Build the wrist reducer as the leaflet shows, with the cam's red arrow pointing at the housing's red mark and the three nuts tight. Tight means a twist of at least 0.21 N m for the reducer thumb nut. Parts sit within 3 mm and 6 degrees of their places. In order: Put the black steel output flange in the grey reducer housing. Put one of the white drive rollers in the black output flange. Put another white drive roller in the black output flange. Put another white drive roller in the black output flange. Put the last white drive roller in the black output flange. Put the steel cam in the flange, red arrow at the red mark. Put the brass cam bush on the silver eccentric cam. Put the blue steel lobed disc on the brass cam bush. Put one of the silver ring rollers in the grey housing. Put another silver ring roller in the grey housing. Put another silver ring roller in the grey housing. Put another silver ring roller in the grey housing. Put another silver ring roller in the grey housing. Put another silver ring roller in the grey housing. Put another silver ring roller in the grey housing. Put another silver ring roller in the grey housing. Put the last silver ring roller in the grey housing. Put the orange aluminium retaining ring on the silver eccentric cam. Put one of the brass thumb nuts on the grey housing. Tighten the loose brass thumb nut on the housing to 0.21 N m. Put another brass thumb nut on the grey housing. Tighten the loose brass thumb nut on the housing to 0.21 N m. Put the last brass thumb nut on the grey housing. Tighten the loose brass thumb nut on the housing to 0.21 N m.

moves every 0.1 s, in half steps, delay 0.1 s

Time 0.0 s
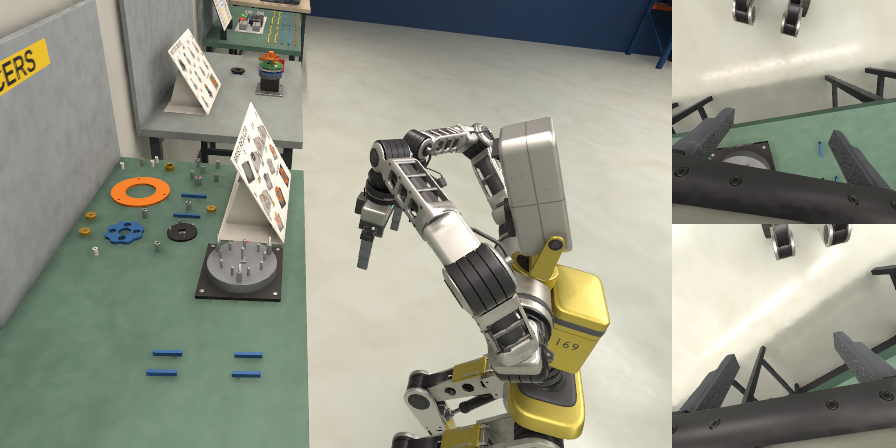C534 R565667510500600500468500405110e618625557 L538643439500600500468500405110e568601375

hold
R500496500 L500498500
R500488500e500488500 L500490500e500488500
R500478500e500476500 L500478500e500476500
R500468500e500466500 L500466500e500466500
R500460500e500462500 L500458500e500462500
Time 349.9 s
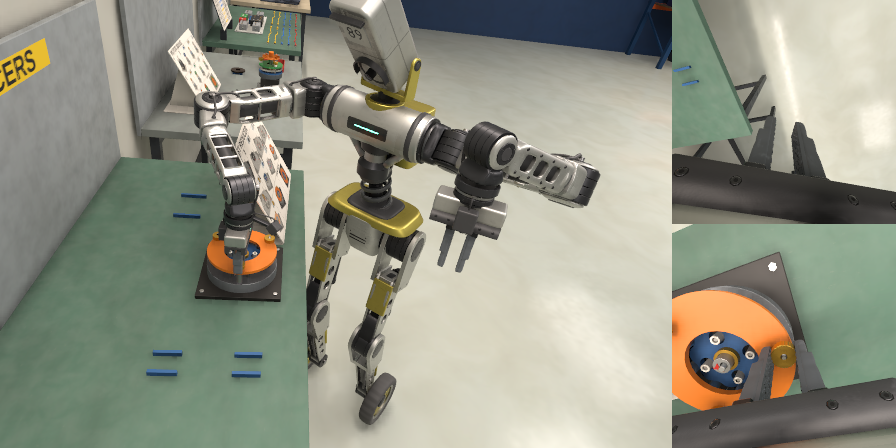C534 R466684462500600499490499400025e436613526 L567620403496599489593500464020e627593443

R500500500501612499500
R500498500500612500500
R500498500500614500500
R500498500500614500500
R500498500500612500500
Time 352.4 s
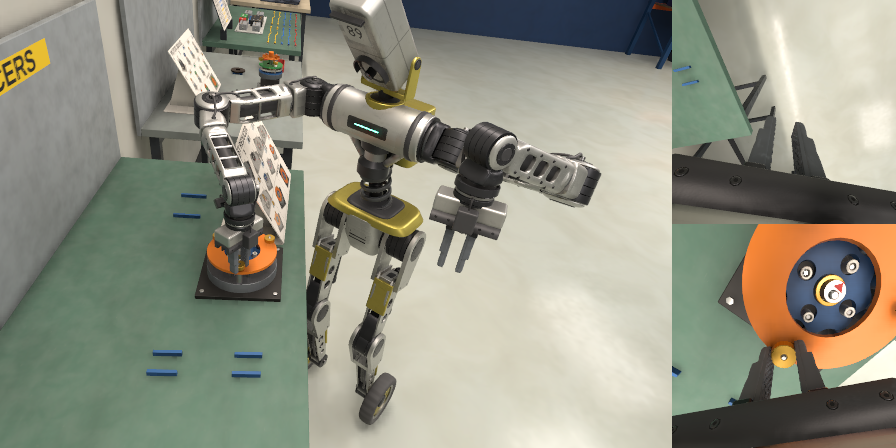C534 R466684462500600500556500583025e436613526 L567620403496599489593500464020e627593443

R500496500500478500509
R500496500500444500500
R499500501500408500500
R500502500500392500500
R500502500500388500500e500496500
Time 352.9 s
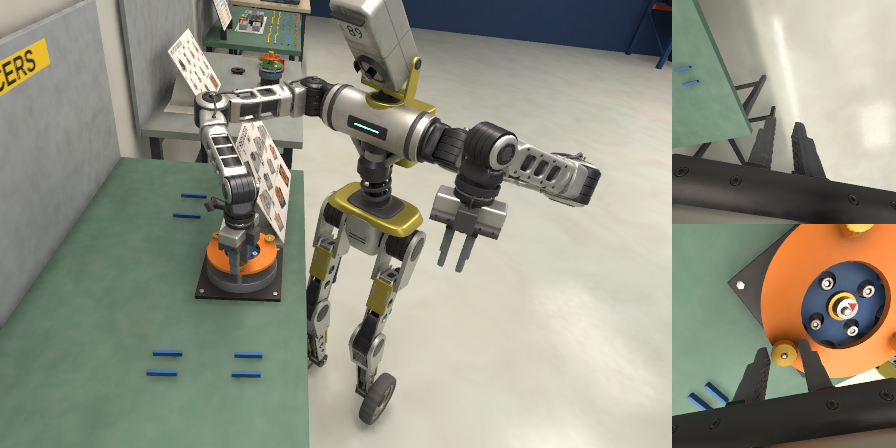C534 R466684462500600500519500598034e436613526 L567620403496599489593500464020e627593443

R501500501500386500500
R500500500500388500500
R500500500500388500500
R500500500500388500500
R500500500500388500500
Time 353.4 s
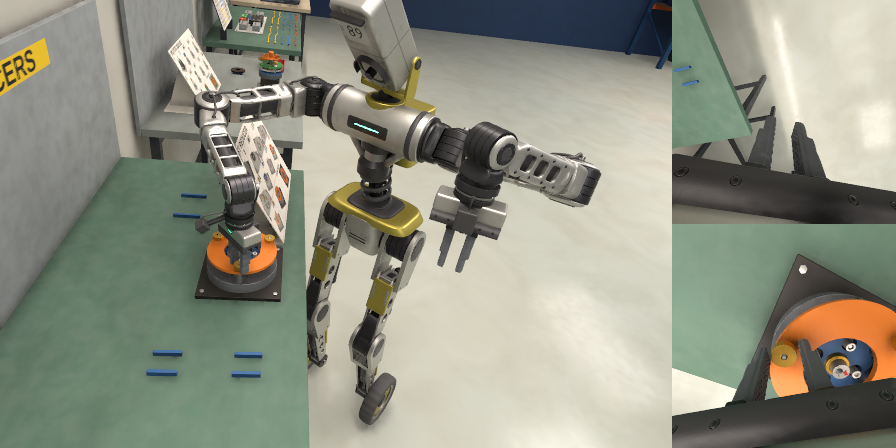C534 R466684462500600500425500566034e436613526 L567620403496599489593500464020e627593443

R500500500500388500500
R500500500500386500500
R500500500500386500500e500496500
R500500500500388500500
R500500500500388500500
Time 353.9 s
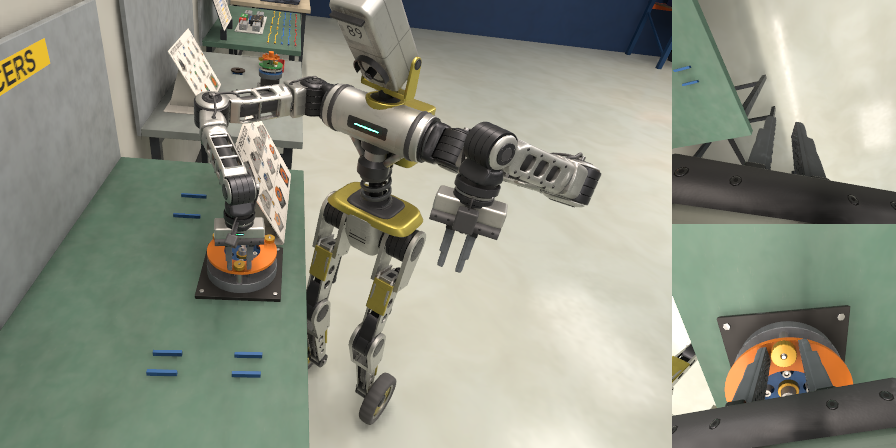C534 R466684462500600500405500468034e436613526 L567620403496599489593500464020e627592443

R500500500500388500500
R500500500500388500500
R500500500500388500500
R500500500500388500500
R500500500500388500500
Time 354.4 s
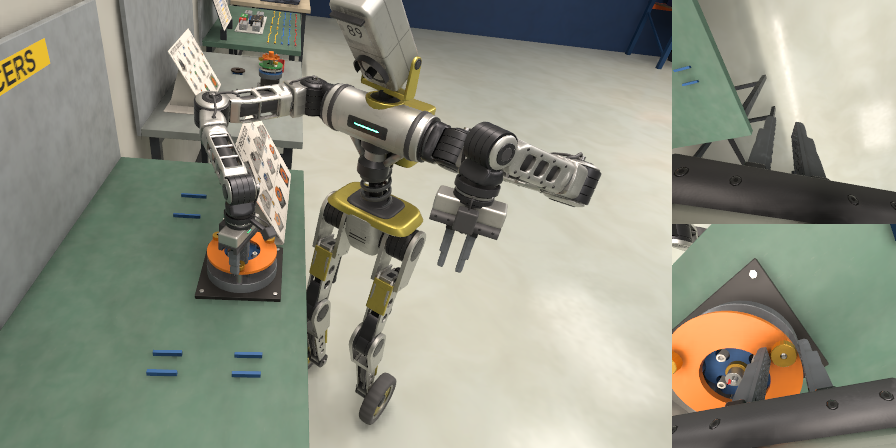C534 R466684462500600500480500402034e436613526 L567620403496599489593500464020e627592443

R500500500501388499500e500496500
R500500500501388499500
R500500500500386500500
R500500500500386500500
R500500500500388500500
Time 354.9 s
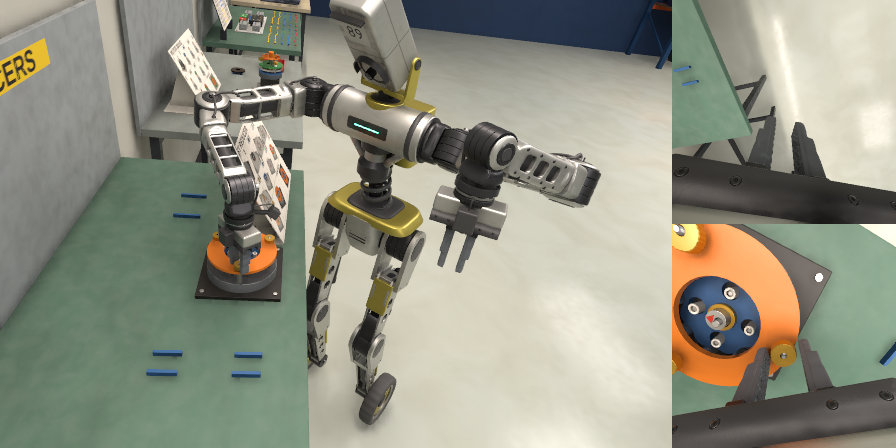C534 R466684462500600500575500433034e436613526 L567620403496599489593500464020e627593443

R500500500500388500500
R500500500500396500500
R500500500500434500500
hold
R500500500500496500500
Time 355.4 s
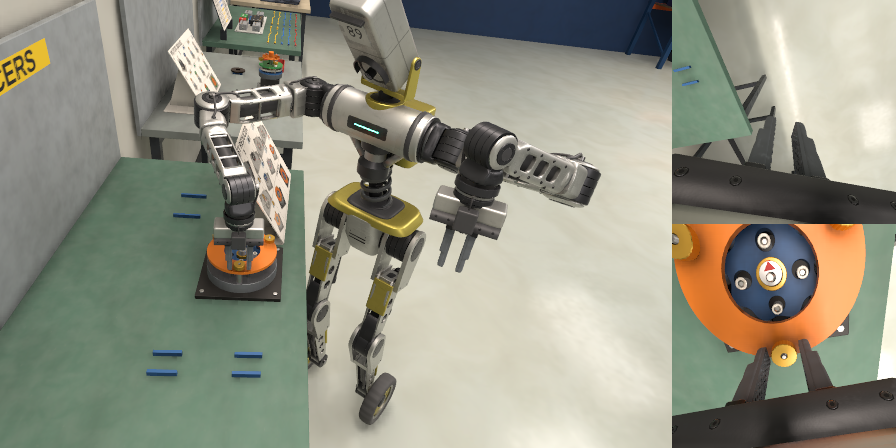C534 R466684462500600500598500517034e436613526 L567620403496599489593500464020e627593443

hold
hold
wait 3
R500502500
Re500496500
hold
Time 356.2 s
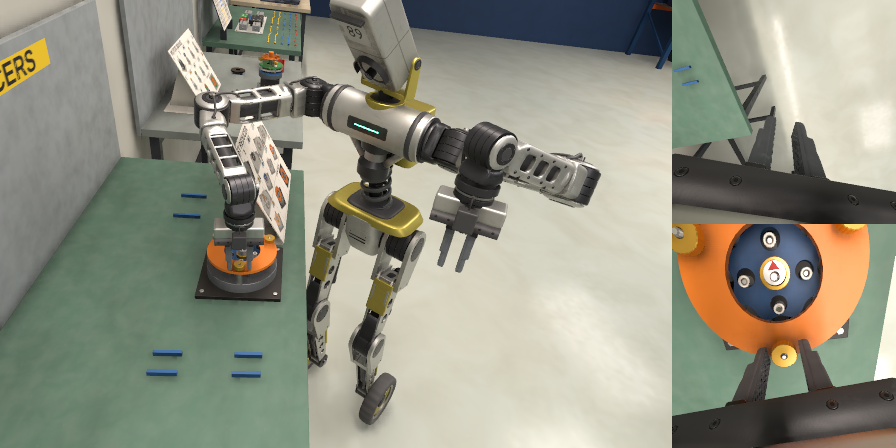C534 R466684462500600500598500519034e436614526 L567620403496599489593500464020e627593443

hold
hold
R500500500500508500481
R500500500500522500500
R500500500500556500500
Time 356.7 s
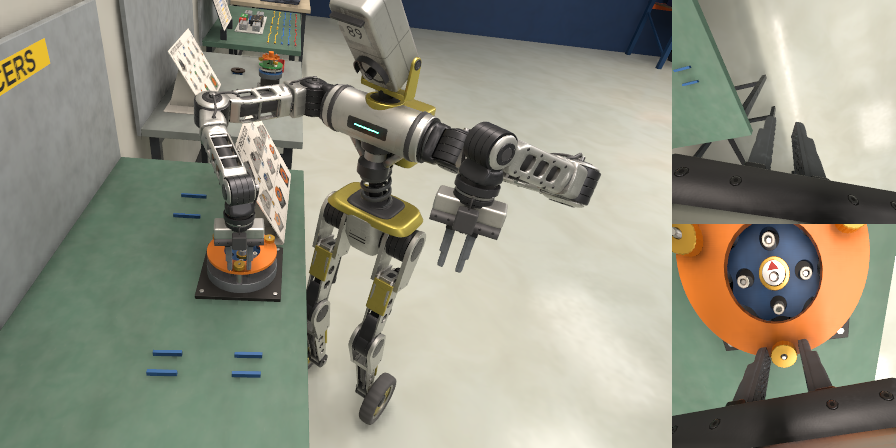C534 R466684462500600500599500517026e436613526 L567620403496599489593500464020e627593443

R500500500500592500500
R500500500500610500500
R500500500500612500500e500496500
R500500500500612500500
R500500500500612500500
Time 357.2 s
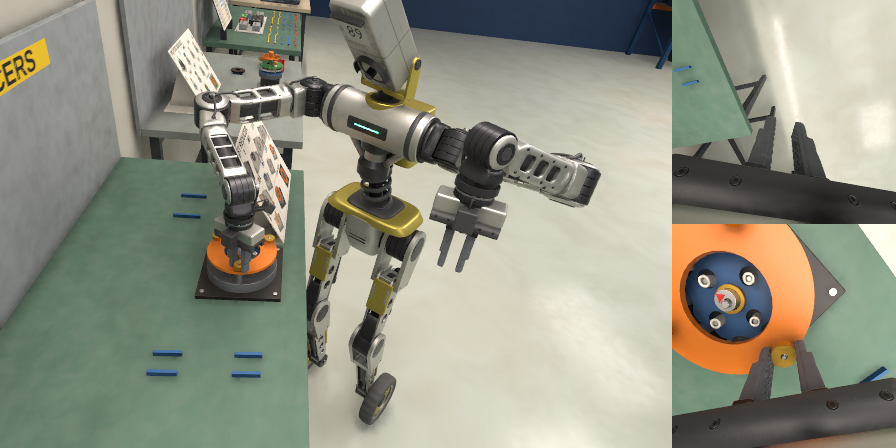C534 R466684462500600500581500442025e436613526 L567620403496599489593500464020e627593443

R500500500500614500500
R500500500500614500500
R500500500500612500500
R500500500500612500500e500496500
R500500500500612500500
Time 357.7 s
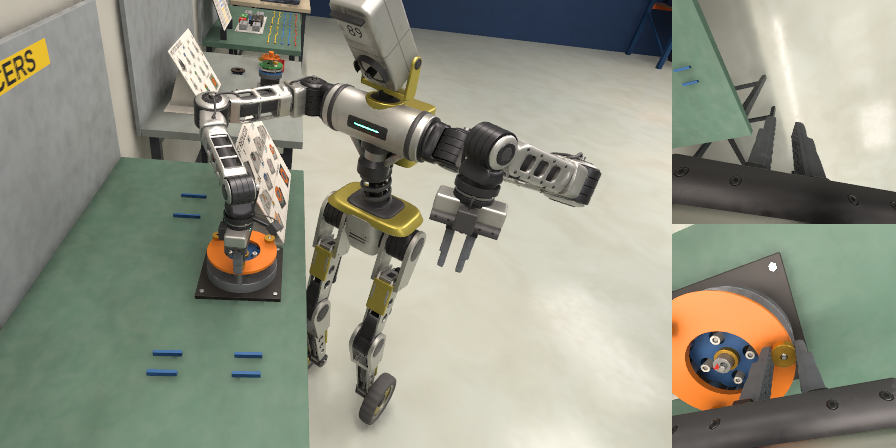C534 R466684462500600500490500400025e436614526 L567620403496599489593500464020e627592443

R500500500500612500500
R500500500500612500500
R500500500500614500500
R500500500500614500500e501494496
R500500500500612500500
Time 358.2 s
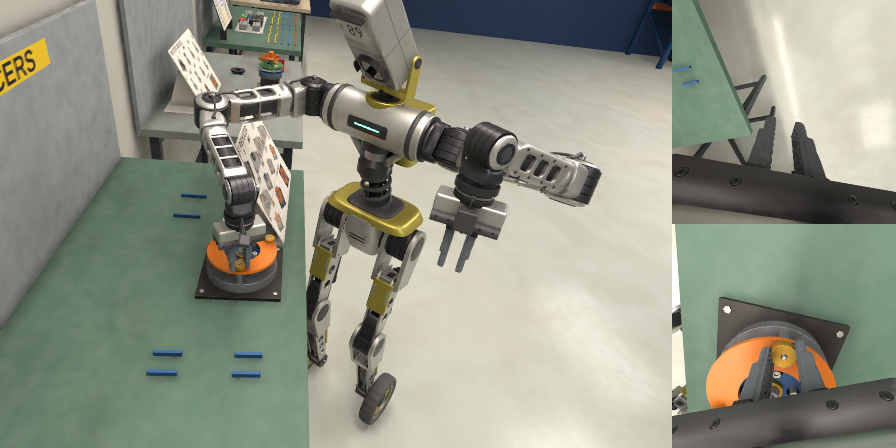C534 R466684462500600500409500458025e436614526 L567620403496599489593500464020e627592443

R500498500500612500500
R500498500500612500500
R500498500500612500500
R500498500500612500500
R500498500500614500500
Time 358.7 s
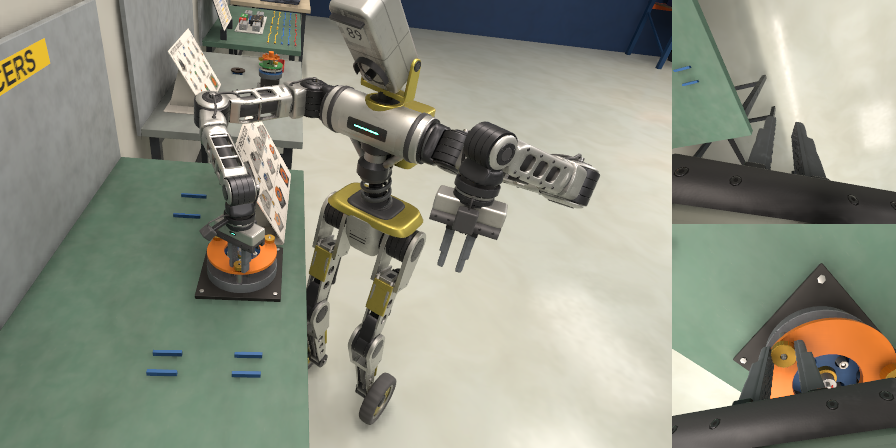C534 R466684462500600500418500557025e436613526 L567620403496599489593500464020e627593443

R500498500500614500500
R500498500500612500500
R500498500500612500500e500492500
R500498500500612500500
R500498500500606500500
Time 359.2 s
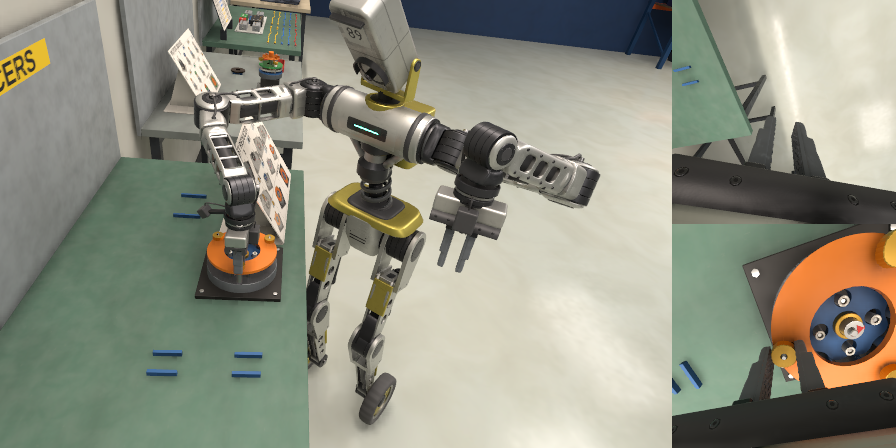C534 R466684462500600500509500600025e436613526 L567620403496599489593500464020e627593443

R500498500500566500500
R500498500500524500500
hold
hold
hold
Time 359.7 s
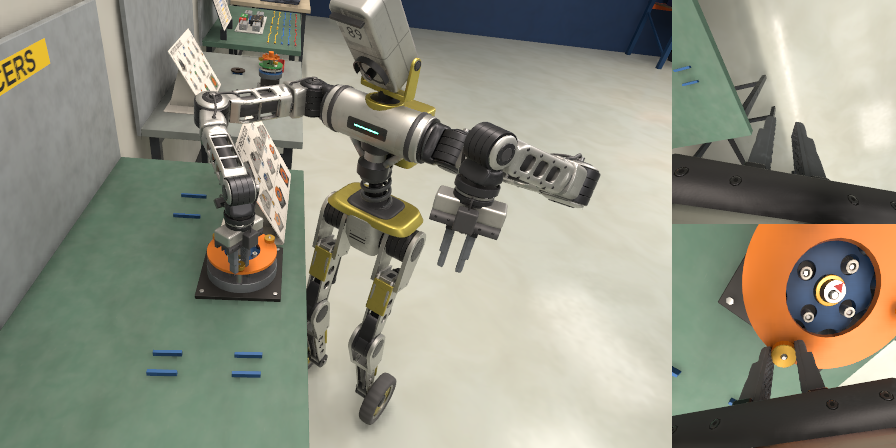C534 R466684462500600500556500583025e436613526 L567620403496599489593500464020e627593443

hold
hold
R500496500
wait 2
R500496500500492500510
R500496500500478500509
R500500500500444500500
R500502500500408500500
R500502500500392500500
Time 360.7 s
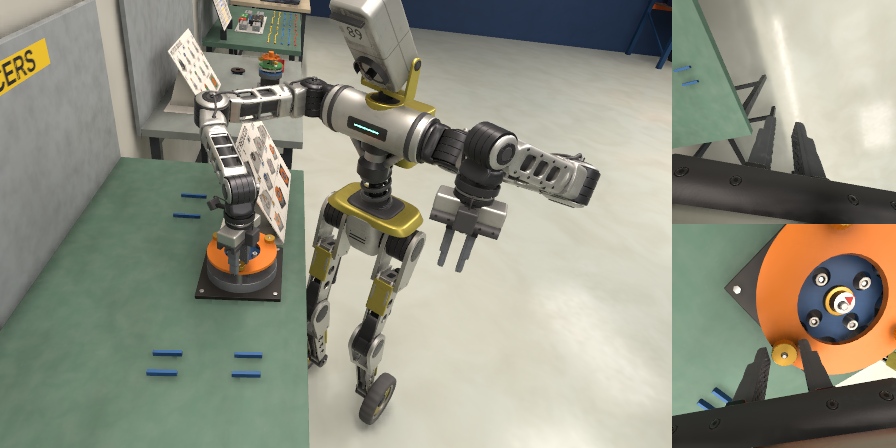C534 R466684462500600500529500596034e436613526 L567620403496599489593500464020e627593443

R500500500500388500500
R500500500500388500500
R500500500500388500500
R500500500500386500500e500494500
R500500500500386500500
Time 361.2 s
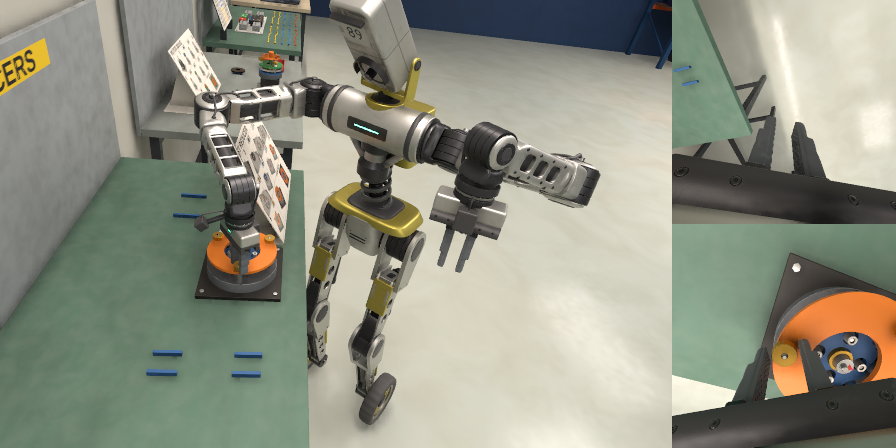C534 R466684462500600500432500574034e436614526 L567620403496599489593500464020e627593443

R500500500500388500500
R500500500500388500500
R500500500500388500500
R500500500500388500500
R500500500500388500500
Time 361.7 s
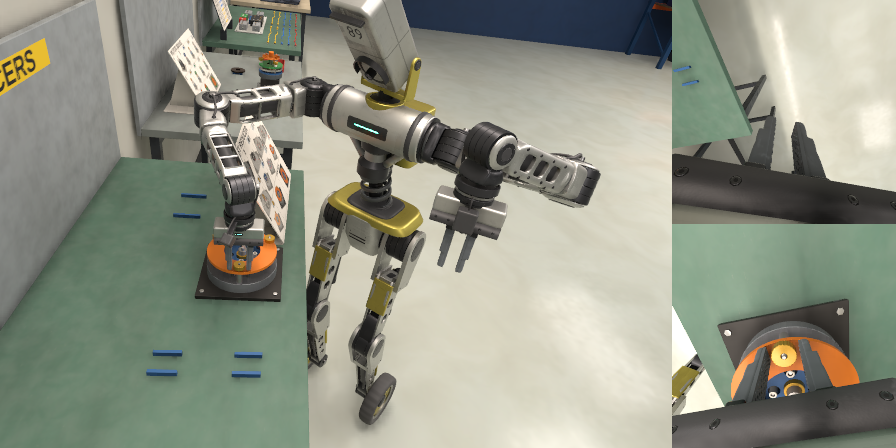C534 R466684462500600500402500478034e436613526 L567620403496599489593500464020e627593443

R500500500500388500500
R500500500500388500500
R500500500500388500500e500496500
R500500500500386500500
R500500500500386500500
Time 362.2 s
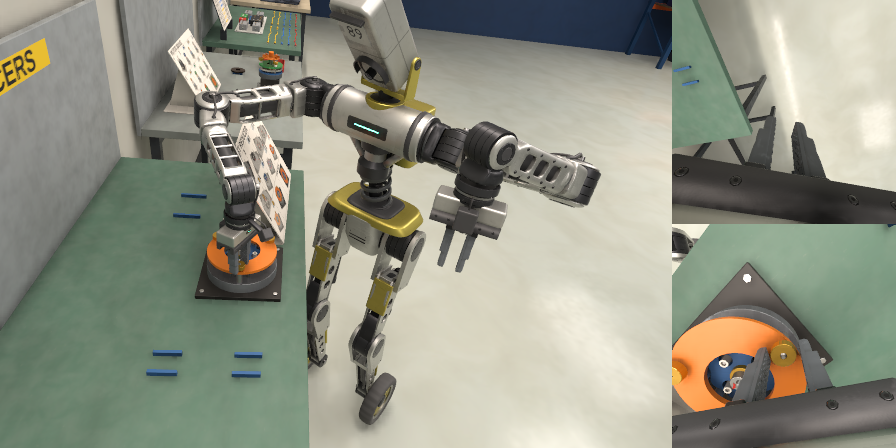C534 R466684462500600500470500405034e436613526 L567620403496599489593500464020e627593443

R500500500500388500500
R500500500500388500500
R500500500500388500500
R500500500500388500500
R500500500500388500500
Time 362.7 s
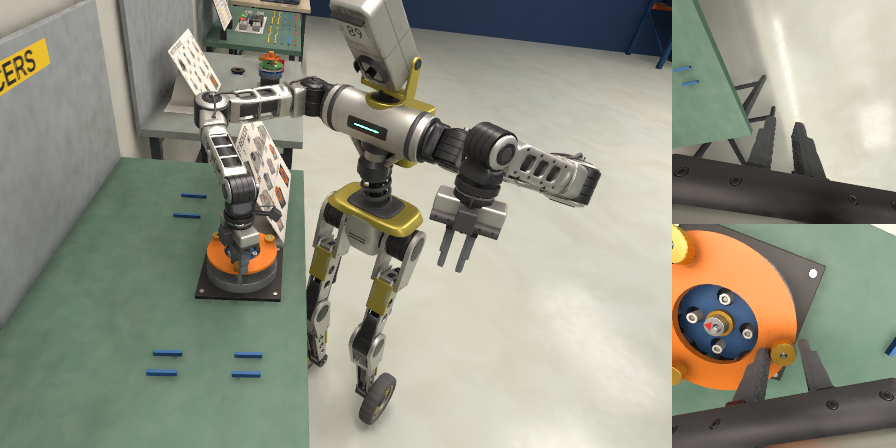C534 R466684462500600499567500426034e436613526 L567620403496599489593500464020e627593443

R500500500500388500500e500496500
R500500500501388501500
R500500500501394501500
R500500500500434500500
R500500500500476500500
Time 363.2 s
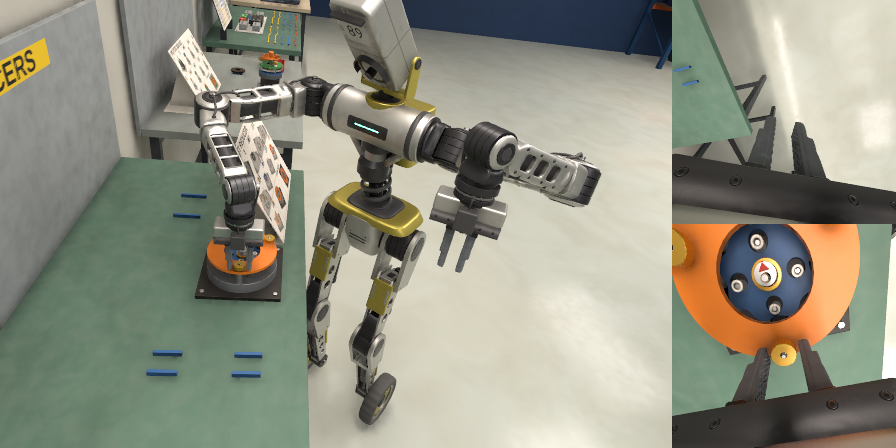C534 R466684462500600500599500515034e436613526 L567620403496599489593500464020e627592443

R500500500500496500500
hold
R500500500500502500481
R499500501500508500500
R499500501500522500500
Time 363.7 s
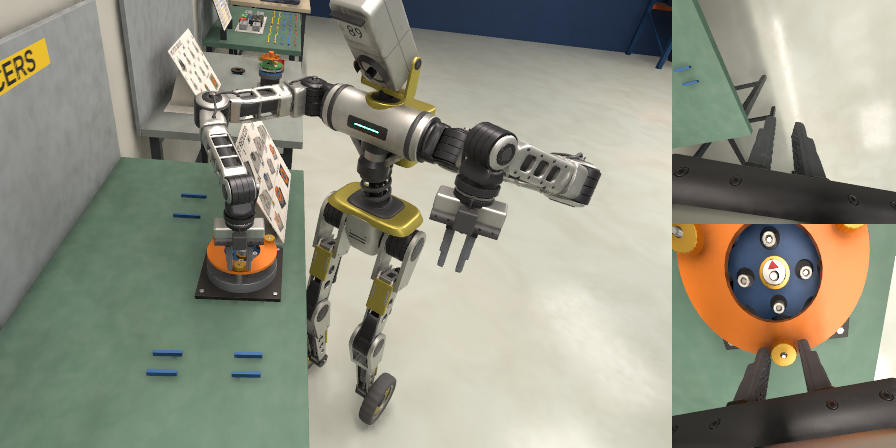C534 R466684462500600500598500518025e436613526 L567620403496599489593500464020e627593443

R500500500500558500500
R500500500500592500500
R500500500500608500500e500496500
R500500500500612500500
R500500500500614500500
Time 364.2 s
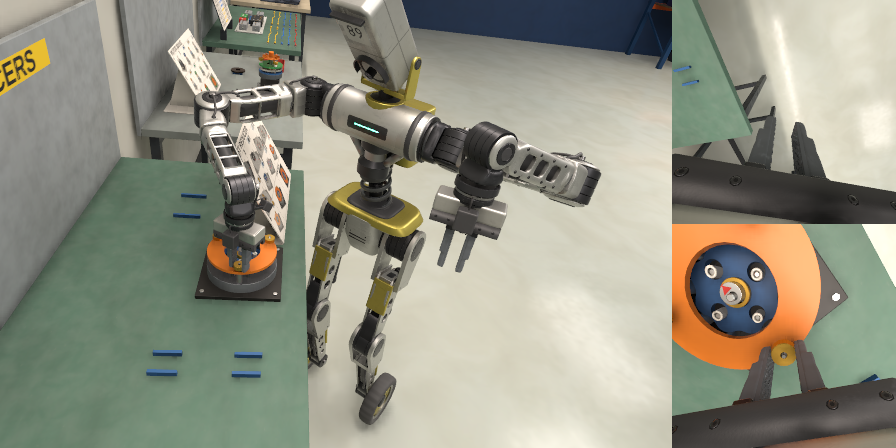C534 R466684462500600500587500450025e436613526 L567620403496599489593500464020e627592443

R500500500500614500500
R500500500500612500500
R500500500500612500500e500496500
R500500500500612500500
R500500500500612500500
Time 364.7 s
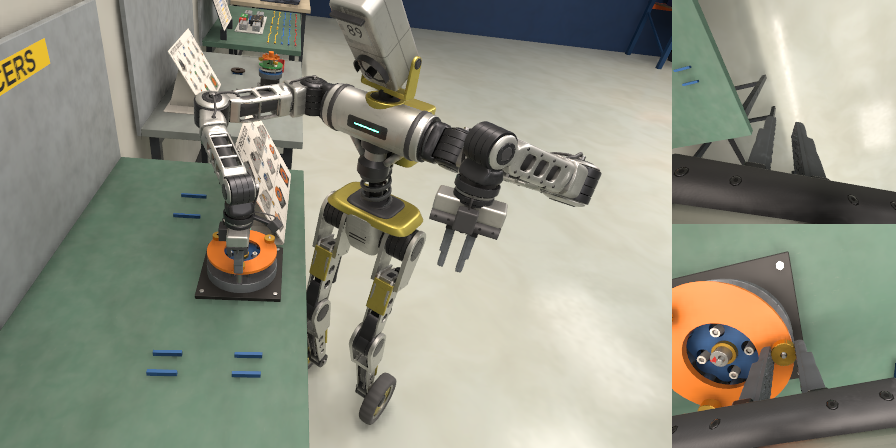C534 R466684462500600500501500400025e436613526 L567620403496599489593500464020e627592443

R501500499500612500500
R501500499500612500500
R501500499500614500500e500498500
R501500499500614500500
R501500499500612500500
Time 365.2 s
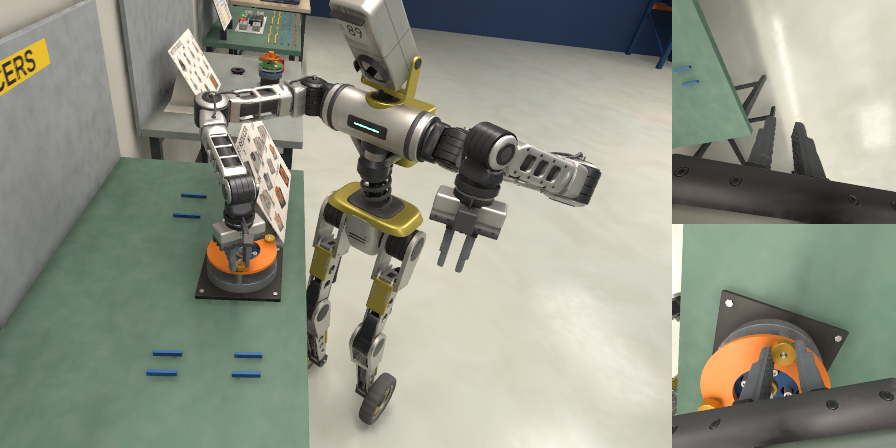C534 R466684462500600500414500449025e436613526 L567620403496599489593500464020e627592443

R501500499500612500500
R500500497500612500500e500496500
R499500499500612500500
R499500499500612500500
R499500499500614500500
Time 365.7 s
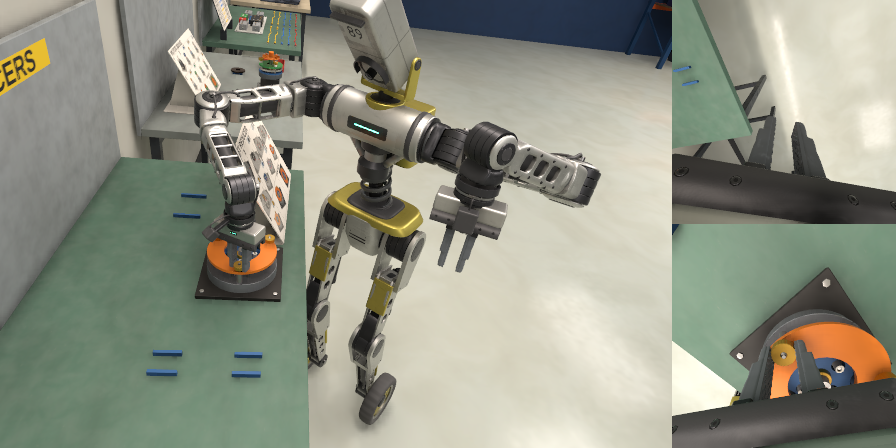C534 R466684462500600500413500549025e436613526 L567620403496599489593500464020e627593443

R499500499500614500500
R499500499500612500500
R499498499500612500500e500496500
R499498499500614500500
R499498499500614500500
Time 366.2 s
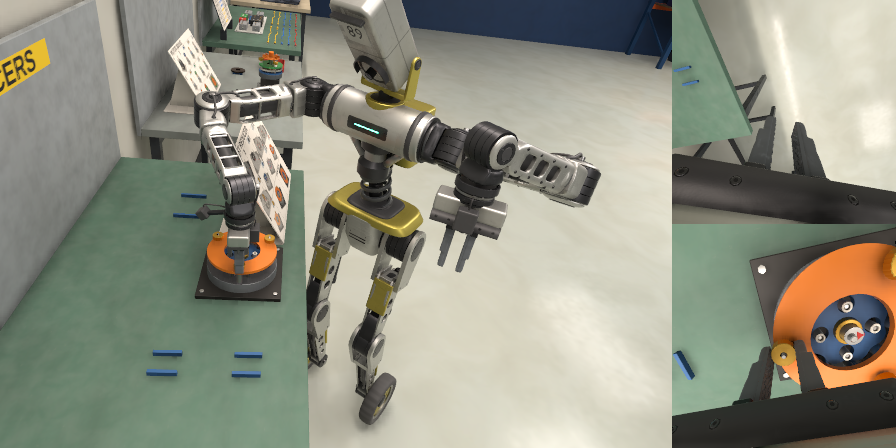C534 R466684462500600500498500600025e436613526 L567620403496599489593500464020e627593443

R499498499500604500500
R497498500500566500500
hold
R499498501500504500500
hold
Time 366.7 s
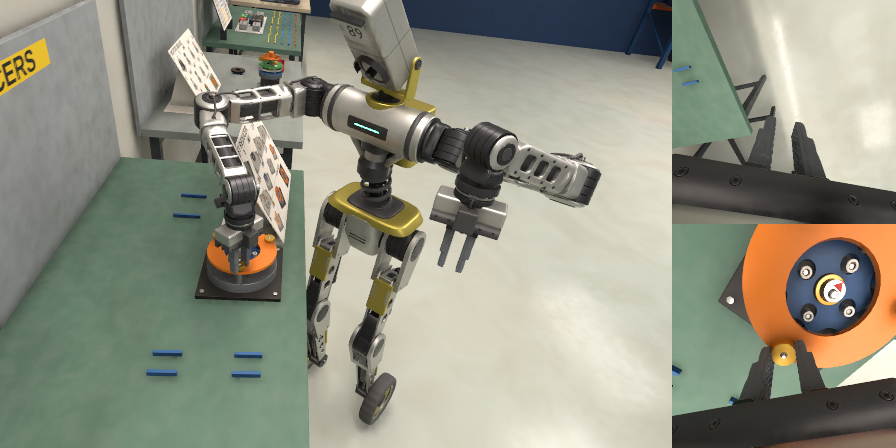C534 R466684462500600500556500583025e436614526 L567620403496599489593500464020e627593443

hold
R499498501500492500510
R499498501500478500509
R500500500500442500500
R501502499500406500500
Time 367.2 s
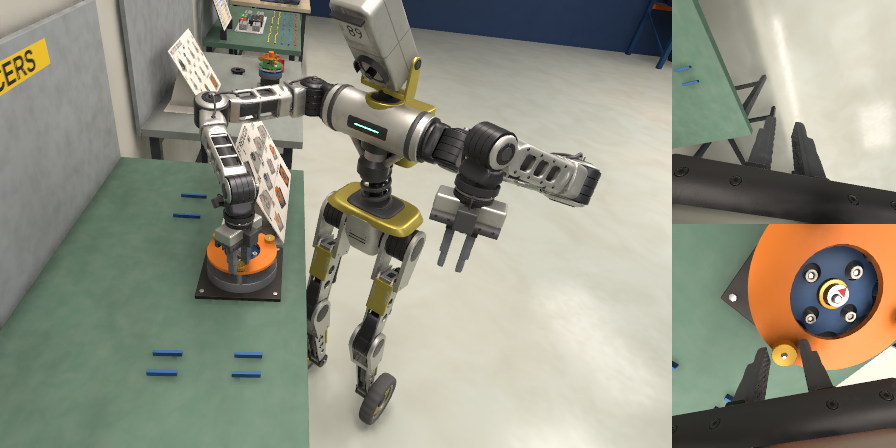C534 R465684462500600499546501589034e436613526 L567620403496599489593500464020e627593443

R501502499500390500500e503496494
R501500501500388500500
R500498500500388500500
R500500500500388500500
R500500500500388500500
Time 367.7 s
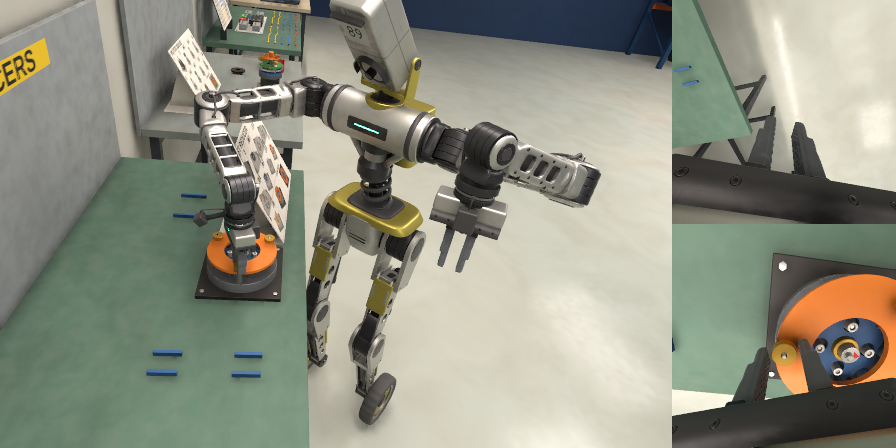C534 R466684462500600500449500586034e436613526 L567620403496599489593500464020e627593443

R500500500500386500500
R500500500500386500500
R500500500500388500500
R500500500500388500500e500494500
R500500500500388500500
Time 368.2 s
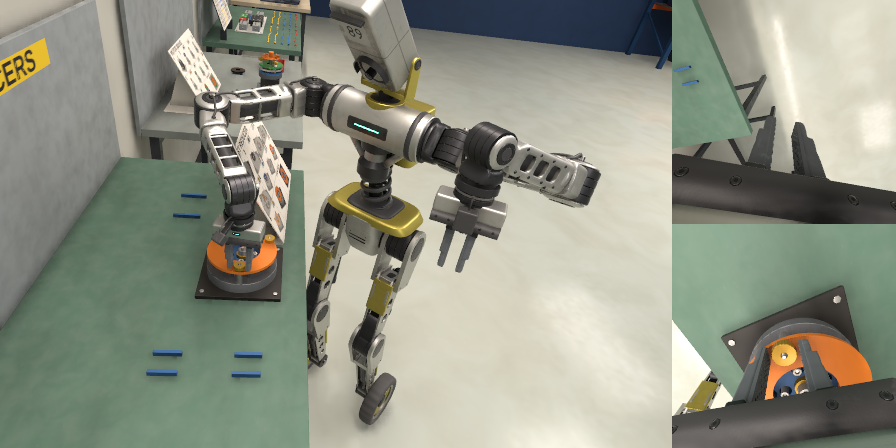C534 R466684462500600500400500499034e436614526 L567620403496599489593500464020e627593443

R500500500500388500500
R500500500500388500500
R500500500499388499500
R500500500499388499500
R499500501500388500500
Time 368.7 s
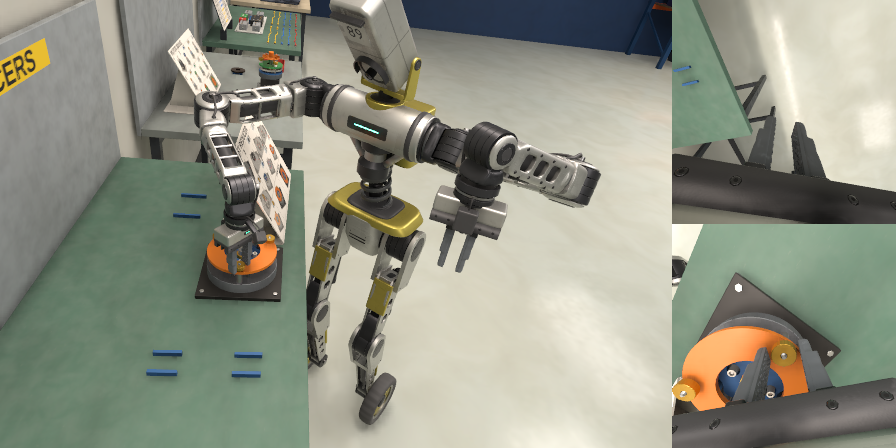C534 R466684462500600500450500413034e436613526 L567620403496599489593500464020e627593443

R500500500500388500500
R500500500500386500500e500496500
R500500500500386500500
R500500500500388500500
R500500500500388500500
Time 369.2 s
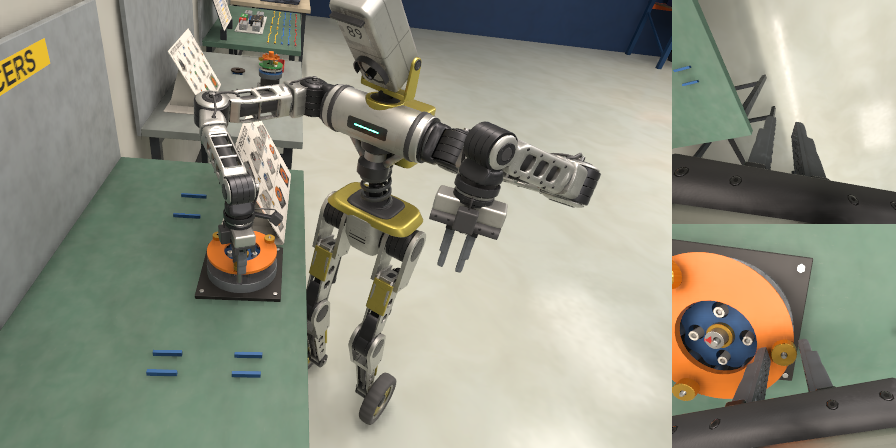C534 R466684462500600500551500414034e436613526 L567620403496599489593500464020e627593443

R500500500500388500500
R500500500500388500500
R500500500500388500500e500494500
R500500500500396500500
R500500500500434500500
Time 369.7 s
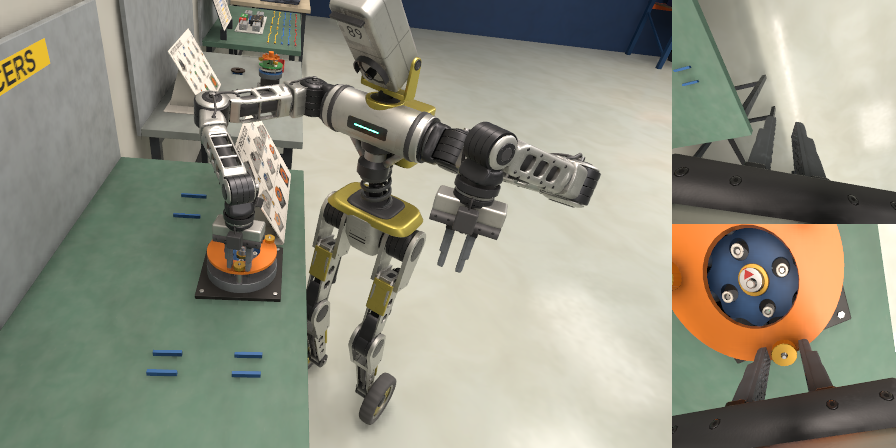C534 R466684462500600500600500499034e436613526 L567620403496599489593500464020e627593443

R500500500500474500500
hold
hold
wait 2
R500502500
hold
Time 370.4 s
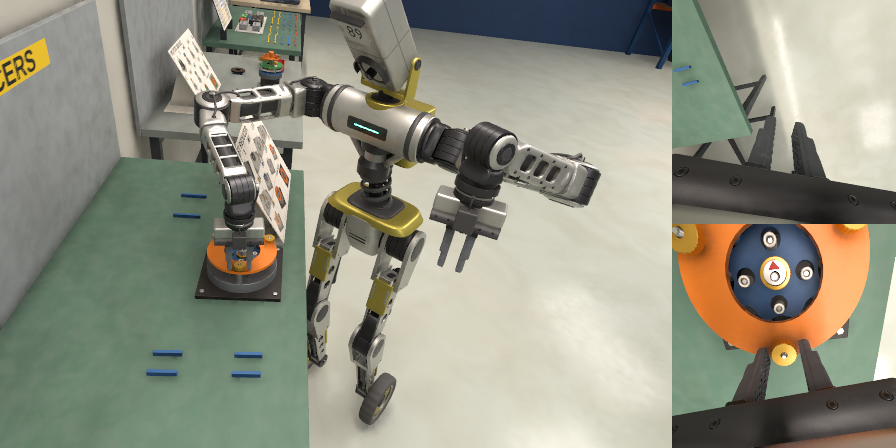C534 R466684462500600500598500520034e436613526 L567620403496599489593500464020e627593443

hold
hold
R500500500500508500481
R500500500500522500500
R500500500500558500500
R500500500500592500500
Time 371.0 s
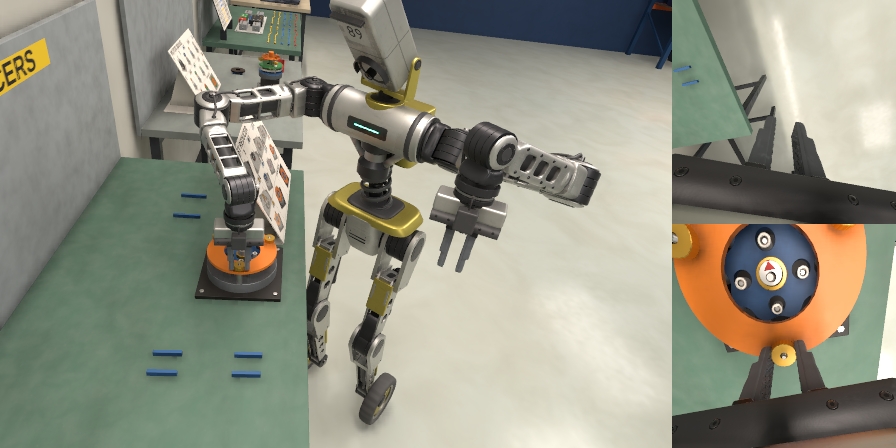C534 R466684462500600500599500512025e436613526 L567620403496599489593500464020e627593443

R500500500500608500500
R500500500500612500500
R500500500500612500500e500496500
R500500500500610500500
R500500500500612500500
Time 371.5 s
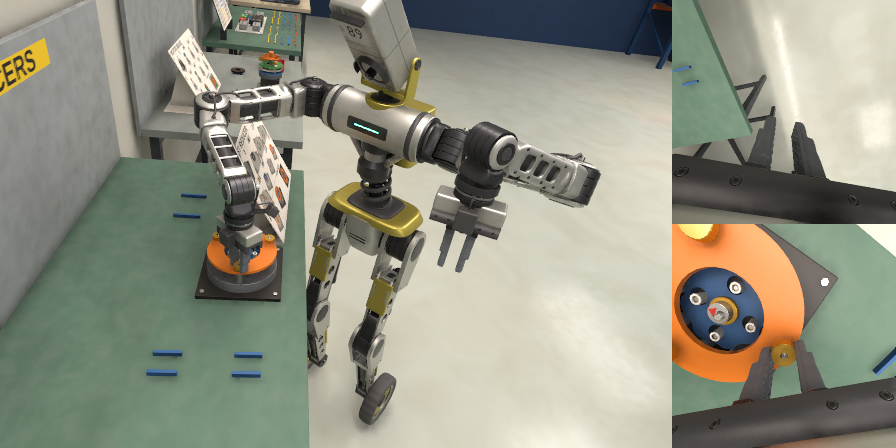C534 R466684462500600500568500426025e436613526 L567620403496599489593500464020e627593443

R500500500500612500500
R500500500500612500500
R500500500500612500500
R500500500500612500500e500496500
R500500500500612500500
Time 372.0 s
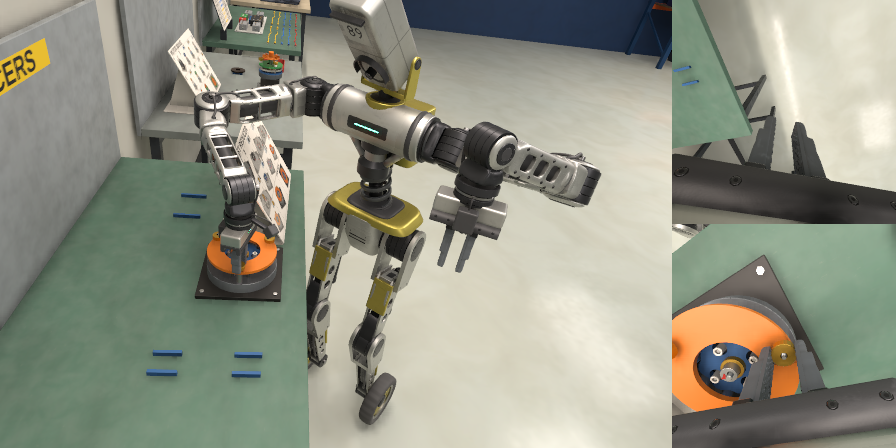C534 R466684462500600500471500404025e436614526 L567620403496599489593500464020e627593443

R500500500500612500500
R500500500500612500500
R500500500500610500500
R500500500500610500500e500498500
R500500500500612500500
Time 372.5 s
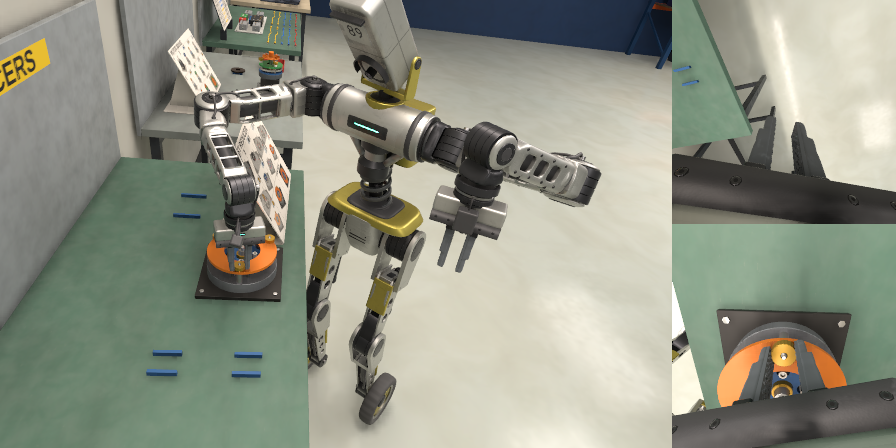C534 R466684462500600500403500476025e436614526 L567620403496599489593500464020e627592443

R500500500500614500500
R500500500500614500500
R500500500500614500500e500498500
R500500500500614500500
R500498500500614500500
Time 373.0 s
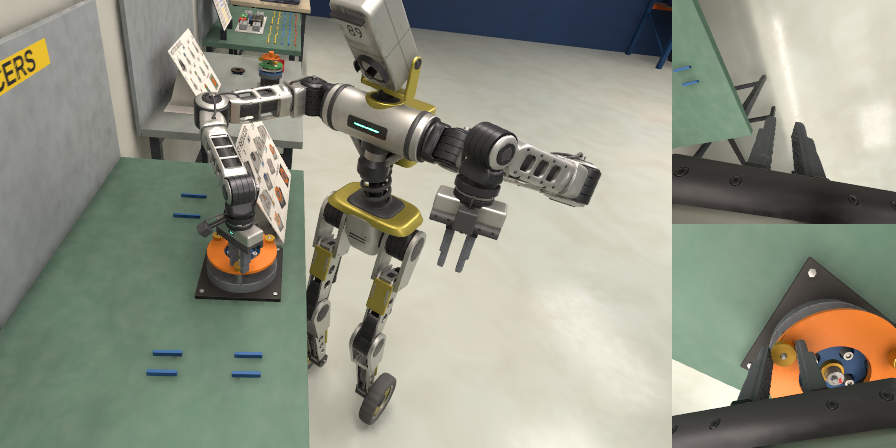C534 R466684462500600500429500571028e436614526 L567620403496599489593500464020e627592443

R500498500500614500500
R499500499500606500500e500498500
R500500500500568500500
hold
hold
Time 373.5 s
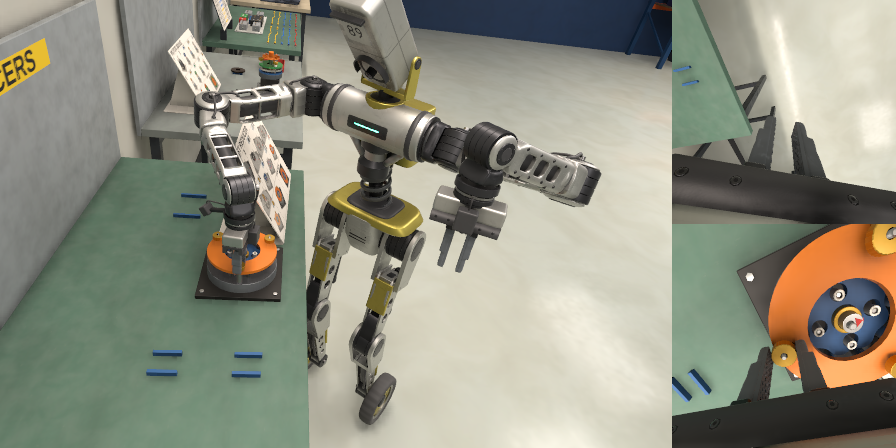C534 R466684462500600500512500599028e436613526 L567620403496599489593500464020e627592443

hold
R500500500500500500510
R500500500500500500507
hold
hold
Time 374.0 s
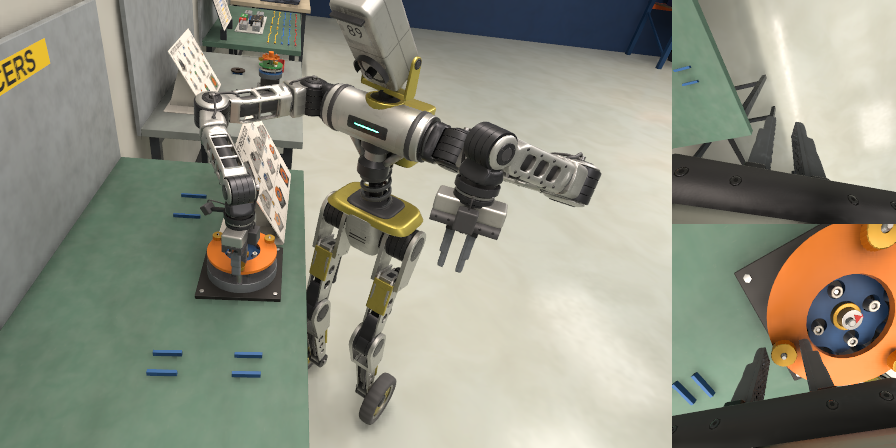C534 R466684462500600500513500599034e436613526 L567620403496599489593500464020e627592443

R500484500
R499454501
R491430517
R483422542
R474420562
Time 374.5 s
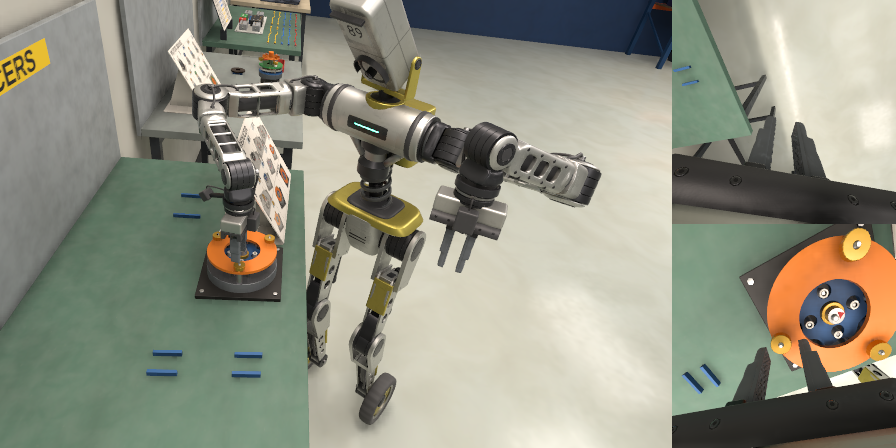C534 R464673465500600499513501599034e435609528 L567620403496599489593500464020e627592443

R470422572
R471428568
R475440561
R483458542
R491482520
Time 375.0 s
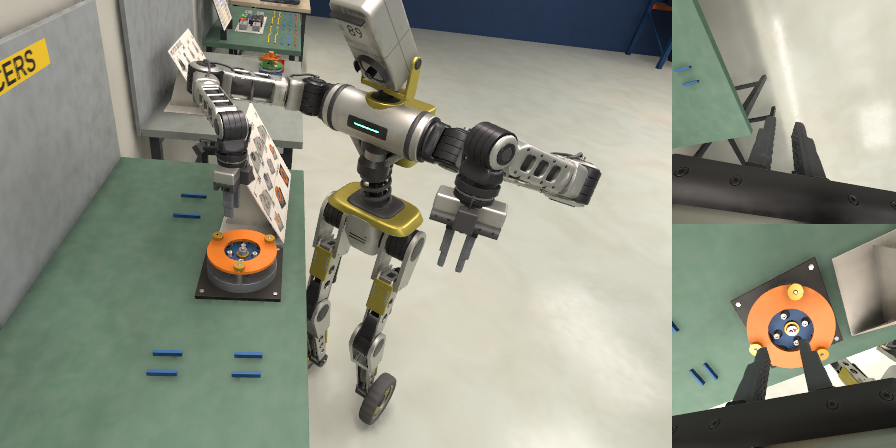C534 R457655482500600499513501599034e427600546 L567620403496599489593500464020e627592443

hold
hold
hold
hold
hold
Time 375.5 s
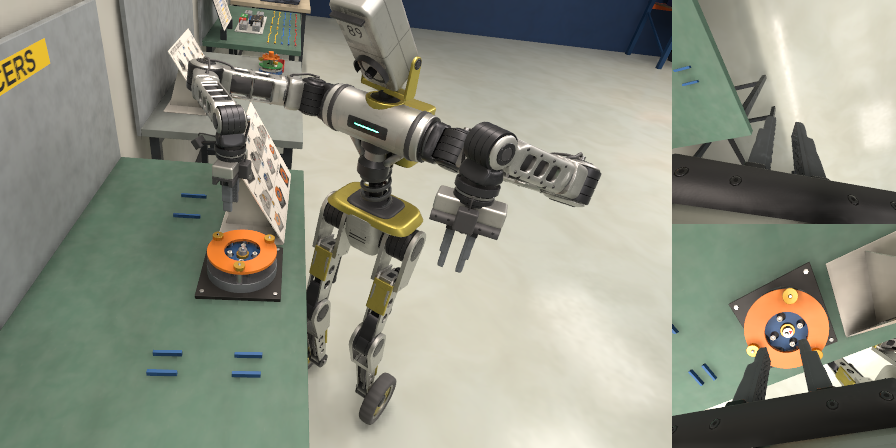C534 R457654483500600500513500599034e427600549 L567620403496599489593500464020e627592443

hold
hold
hold
hold
hold
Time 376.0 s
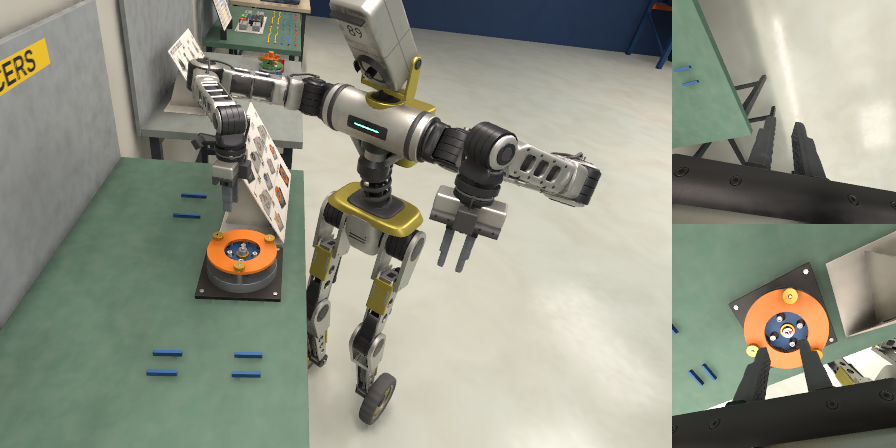C534 R457654483500600500513500599034e427600549 L567620403496599489593500464020e627592443

done
